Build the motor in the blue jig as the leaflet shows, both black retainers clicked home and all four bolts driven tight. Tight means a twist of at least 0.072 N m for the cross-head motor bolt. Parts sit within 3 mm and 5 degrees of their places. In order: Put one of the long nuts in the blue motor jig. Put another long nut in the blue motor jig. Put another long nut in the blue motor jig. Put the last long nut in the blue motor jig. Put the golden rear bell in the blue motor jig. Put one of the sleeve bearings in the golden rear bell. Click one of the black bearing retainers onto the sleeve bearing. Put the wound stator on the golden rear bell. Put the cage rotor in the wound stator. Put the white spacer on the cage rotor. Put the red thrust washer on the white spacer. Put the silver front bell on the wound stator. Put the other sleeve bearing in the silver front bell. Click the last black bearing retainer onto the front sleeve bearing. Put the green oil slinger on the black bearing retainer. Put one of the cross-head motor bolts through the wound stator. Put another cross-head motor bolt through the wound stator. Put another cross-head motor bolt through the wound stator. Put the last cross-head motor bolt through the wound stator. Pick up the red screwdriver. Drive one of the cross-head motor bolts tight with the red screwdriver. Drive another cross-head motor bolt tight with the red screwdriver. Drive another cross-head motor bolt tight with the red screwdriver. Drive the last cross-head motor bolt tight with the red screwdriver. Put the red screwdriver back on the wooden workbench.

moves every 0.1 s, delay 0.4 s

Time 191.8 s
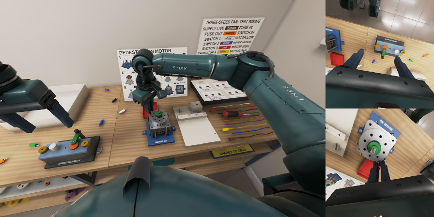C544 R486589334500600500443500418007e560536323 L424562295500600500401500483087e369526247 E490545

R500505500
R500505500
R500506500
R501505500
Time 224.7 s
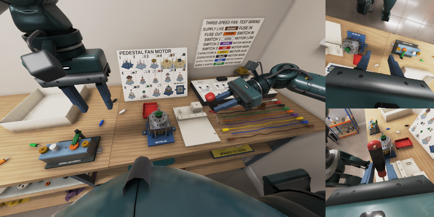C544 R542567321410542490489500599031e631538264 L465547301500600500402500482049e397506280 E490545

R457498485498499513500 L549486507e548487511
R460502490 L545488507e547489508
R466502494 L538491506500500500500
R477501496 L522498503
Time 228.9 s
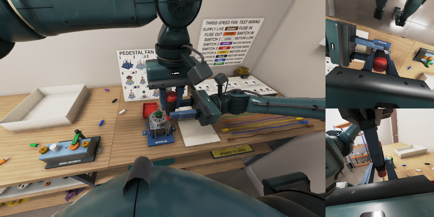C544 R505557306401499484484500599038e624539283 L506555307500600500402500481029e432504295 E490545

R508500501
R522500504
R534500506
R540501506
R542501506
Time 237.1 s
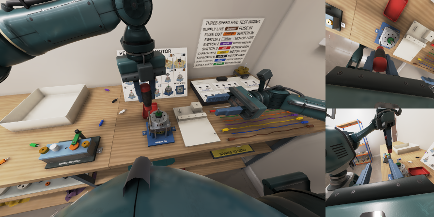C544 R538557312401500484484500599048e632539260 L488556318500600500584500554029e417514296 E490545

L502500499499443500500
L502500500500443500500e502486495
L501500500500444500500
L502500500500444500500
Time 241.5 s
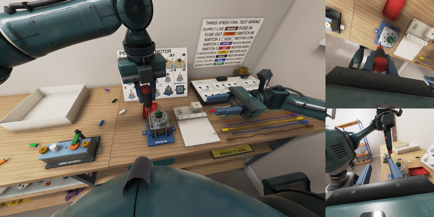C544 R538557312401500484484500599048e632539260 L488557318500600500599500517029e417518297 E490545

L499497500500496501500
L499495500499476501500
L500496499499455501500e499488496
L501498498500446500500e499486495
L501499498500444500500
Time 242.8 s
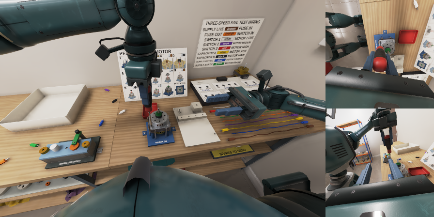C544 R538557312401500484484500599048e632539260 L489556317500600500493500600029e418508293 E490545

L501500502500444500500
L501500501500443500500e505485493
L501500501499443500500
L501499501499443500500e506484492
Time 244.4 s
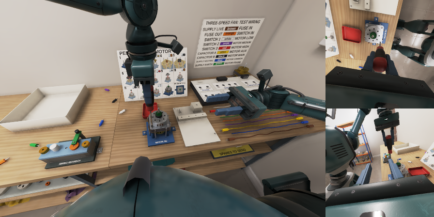C544 R538557312401500484484500599048e632539260 L489557319500600500510500401029e427484280 E490545

L501503499500558499500
L501503499499558499500e493517511
L500503499500558499500
L500503498500558499500
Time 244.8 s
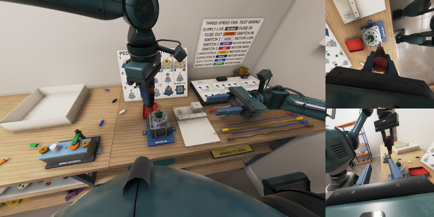C544 R538557312401500484484500599048e633539260 L490557319499600500448500415029e424491285 E490545

L500503498500558499500e494517509
L499503499499558500500
L499503499499558500500e495516507
L498503499499558499500
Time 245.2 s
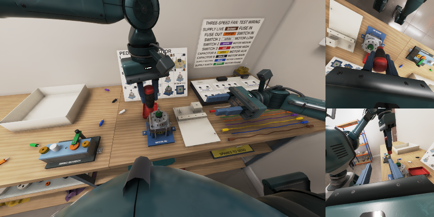C544 R538557312401500484484500599048e632539260 L490557318499600500401499483029e420498289 E490545

L498503499500558499500e495516506
L498503500500558500500
L498503500499558500500e497515506
L498503501499558500500
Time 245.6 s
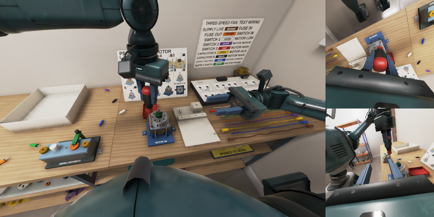C544 R538557312401500484484500599048e632539260 L490557318499600500423499563029e419504292 E490545

L498503501500559500500
L498503501500558500500e498513504
L498503501500558500500
L498503502500558500500
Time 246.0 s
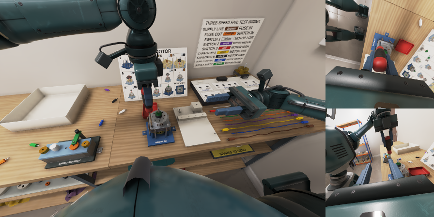C544 R538557312401500484484500599048e632539260 L489557318499600500497500600029e418509294 E490545

L499503502499558500500e499512504
L499503502500554500500
L499503501500535500500
hold
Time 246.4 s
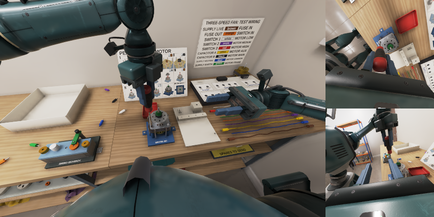C544 R538557312401500484484500599048e632539260 L488557318500600501574500567029e417515296 E490545

hold
hold
L500500500
L500497500500497501500
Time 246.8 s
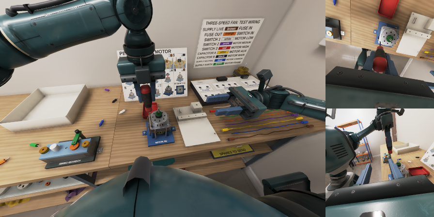C544 R538557312401500484484500599048e632539260 L488557319501600500599499512029e417518297 E490545

L500495499500477501500
L499496499499455500500e499488496
L500498499500445500500e498487495
L500499499500443500500
L501500498500443500500e499488495
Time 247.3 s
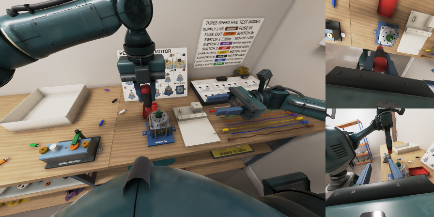C544 R538557312401500484484500599048e632539260 L488557318500600500598500518029e418516296 E490545

L501500498499443500500
L502500499499444500500
L502500500500444500500e502487495
L502500500500443500500
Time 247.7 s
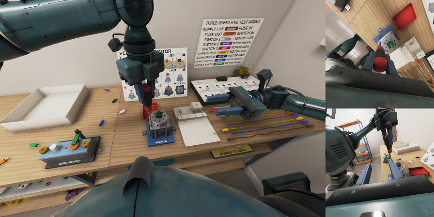C544 R538557312401500484484500599048e632539260 L488556318500600500554500584029e417511294 E490545

L502499499500443500500e503485494
L501500500499443500500
L501500501499443500500e504485493
L502500501500443500500
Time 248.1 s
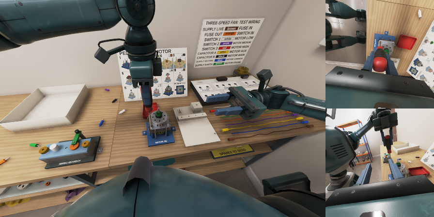C544 R538557312401500484484500599048e632539260 L489556318500600500473500596029e418506292 E490545

L502499501500443500500
L501500501500443500500e505485492
L500500502500443500500
L500500502500444500500e507484491
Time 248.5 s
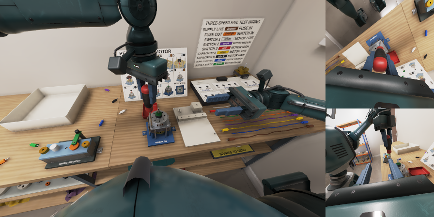C544 R538557312401500484484500599048e632539260 L490556318500600499409500542029e420499290 E490545

L500500502499444500500
L499499501499443500500
L499500501500443500500e509483489
L499500501500443501500
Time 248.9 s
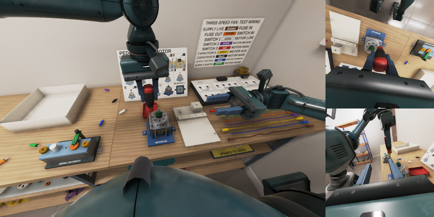C544 R538557312401500484484500599048e632539260 L490556318500600500409500459029e422493286 E490545

L499500500500447501500
L499503500500467500500
L500506500500493500500
L501505500500522500500e498506505
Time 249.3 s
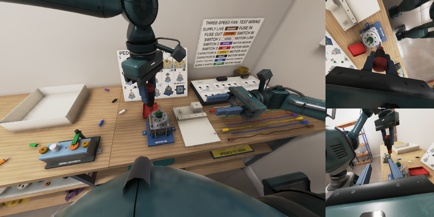C544 R538557312401500484484500599048e633539260 L490556319500600500471500404029e426486282 E490545

L501503499500545500500e493512509
L501503499500556499500
L501503499499558499500e490518512
L501503499499558499500
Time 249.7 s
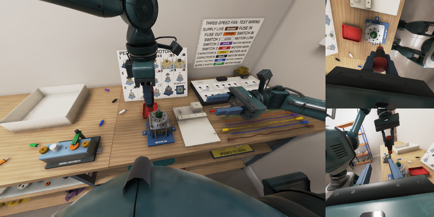C544 R538557312401500484484500599048e633539260 L489557319499600500504500400029e427485281 E490545

L501503498500558499500
L500503498500558499500e492517510
L500503499500558499500
L499503499499558499500e493517508
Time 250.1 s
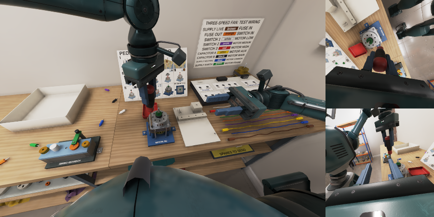C544 R538557312401500484484500599048e633539260 L490557319499600500431499428029e423492286 E490545

L499503499499558499500
L499503499500558500500
L499503499500558500500e495515507
L498503499499558499500
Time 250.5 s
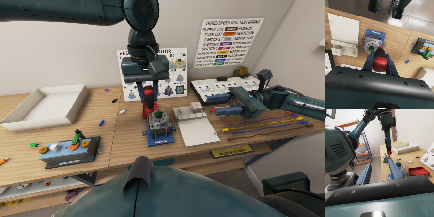C544 R538557312401500484484500599048e632539260 L490557318499600500400499505029e420499289 E490545

L498503500499558499500e495515506
L498503500499558500500
L498503500500558500500
L498503500500559500500e497515505
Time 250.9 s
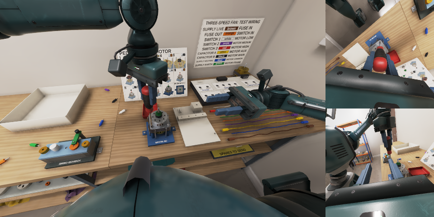C544 R538557312401500484484500599048e632539260 L489557318499600501438499578029e418505292 E490545

L498503501499558500500
L498503502499558500500e499513504
L499503502499558500500
L499503501500558500500
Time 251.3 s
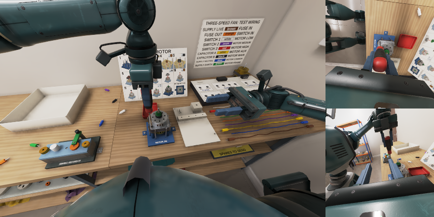C544 R538558312401500484484500599048e632539260 L489558318500600501519499598029e417511294 E490545

L499503501500554500500e501510504
L499503501500535500500
hold
hold
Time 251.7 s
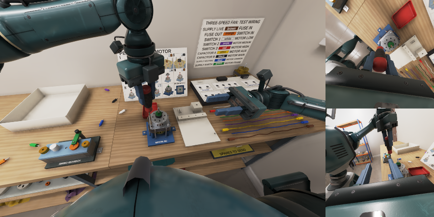C544 R538557312401500484484500599048e632539260 L488557318500600500586500550029e417516296 E490545

hold
L499500500
L499497500499497501500
L500496499499477501500
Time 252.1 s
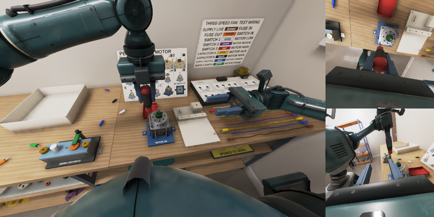C544 R538558312401500484484500599048e632539260 L488558319501600500599499512029e417517297 E490545

L500496498500455501500
L500498499500445500500e499487495
L500499499500443500500
L501500499500443500500
L502500498500444500500e502488496
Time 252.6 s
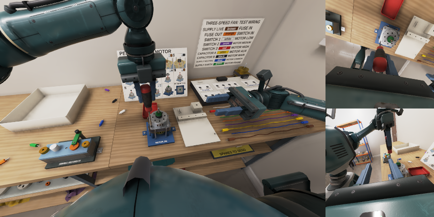C544 R538558312401500484484500599048e632539260 L488556318500600500590500544029e417515296 E490545

L502500499499443500500
L502499499499443500500e502485494
L501500500500443500500
L502500500500443500500
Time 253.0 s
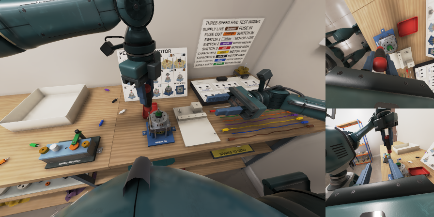C544 R538557312401500484484500599048e632539260 L489556318500600500526500597029e417510294 E490545

L502500500500443500500e503486494
L501500501500443500500
L501499501500443500500e504485493
L501500502499443500500
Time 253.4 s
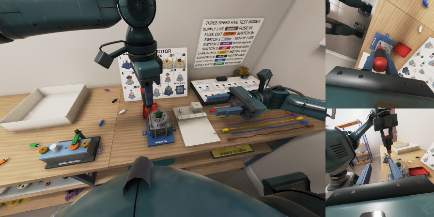C544 R538557312401500484484500599048e632539260 L489556317500600500443500582029e418504292 E490545

L501500502500444500500e506484492
L501500501500444500500
L501499501500443500500e507484490
L500500502500443500500
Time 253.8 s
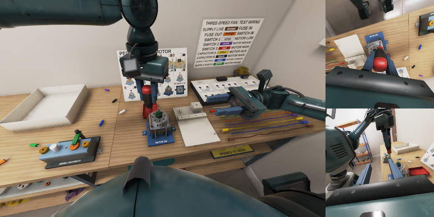C544 R538557312401500484484500599048e632539260 L490556318500600499401500511029e420498289 E490545

L499500501500443500500e507484489
L499500501499443500500
L499500501500444500500e510483489
L499500501500447500500
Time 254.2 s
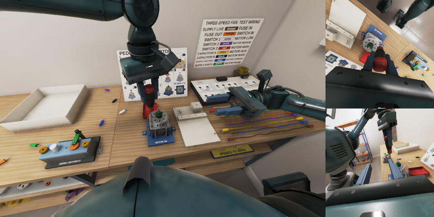C544 R538557312401500484484500599048e632539260 L490556319500600500426500432029e423491285 E490545

L499503500500467500500
L500506500500492500500
L501505499500522500500
L501503499500546499500e492514510
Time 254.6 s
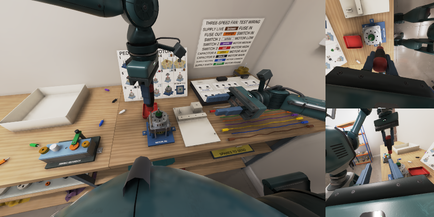C544 R538558312401500484484500599048e632539260 L489557319500600500501500400029e427484280 E490545

L501503499500556499500
L501503499500558499500
L501503499500558499500e491518512
L501503499499558499500
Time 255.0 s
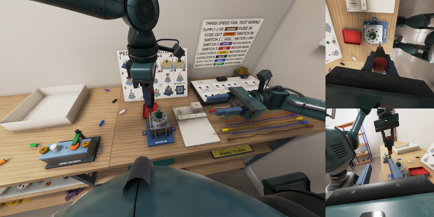C544 R538558312401500484484500599048e632539260 L490558319499600500477500403029e426486282 E490545

L501503499500558499500e493517510
L500503499500558499500
L499503499500558499500
L499503499500559499500e493517508
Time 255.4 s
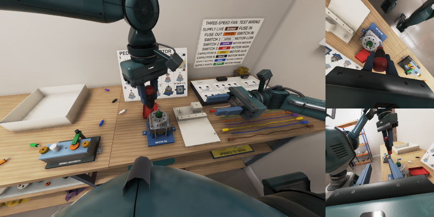C544 R538557312401500484484500599048e632539260 L490558318499600500412499453029e422493287 E490545

L499503499500559499500
L499503499500558499500e495516507
L499503499499558499500
L498503500499558500500e496515506
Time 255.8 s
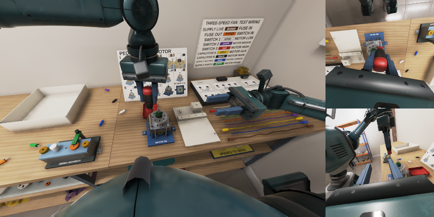C544 R538557312401500484484500599048e632539260 L490558318499600500407499536029e420500290 E490545

L498503500499558499500
L498503500500558499500
L498503500500558500500e498514505
L499503501499558500500
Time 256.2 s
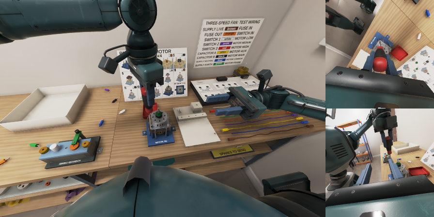C544 R538557312401500484484500599048e632539260 L489558318499600500466499594029e418506293 E490545

L499503502499559500500e500513505
L499503501500559500500
L499503501500558500500
L499503502500554500500e501511504
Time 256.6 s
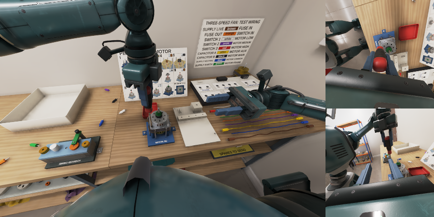C544 R538557312401500484484500599048e632539260 L489557318500600501549500587029e417512295 E490545

L499503501499534500500
L499503500500513500500
hold
hold
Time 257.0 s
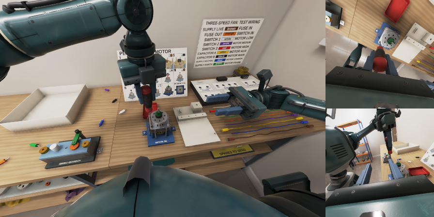C544 R538557312401500484484500599048e632539260 L488558318500600500598500522029e417516296 E490545

L500500501
L500497500499497501500
L499496499499477501500
L499496498500455500500e499489496
